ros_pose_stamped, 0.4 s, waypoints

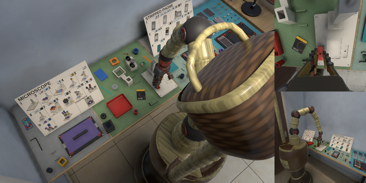R 393 -215 866, -1 14 -99, -19 -97 -14, 17. Base. Camera 42 404 2092, 29 -35 -89, -73 -68 3
pose: {position: {x: 0.3928, y: -0.2148, z: 0.8663}, orientation: {x: -0.993, y: 0.093, z: 0.011, w: 0.070}}
gripper: {position: 0.0168}
base: {forward: 0.0000, left: 0.0000, turn_left: 0.000}

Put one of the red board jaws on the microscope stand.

pose: {position: {x: 0.3918, y: -0.2192, z: 0.8518}, orientation: {x: -0.993, y: 0.093, z: 0.013, w: 0.064}}
gripper: {position: 0.0000}
base: {forward: 0.0003, left: 0.0010, turn_left: 0.000}
